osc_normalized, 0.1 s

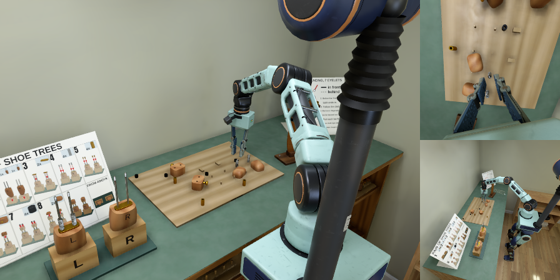R 615 -293 91, 0 1 -100, 92 39 1, 25. Base. Camera -309 594 811, 69 -55 -47, -61 -79 3

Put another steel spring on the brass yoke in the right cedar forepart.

[-0.001, -0.002, -0.016, 0.000, 0.000, 0.000, 0.64, 0.000, 0.000, 0.000]
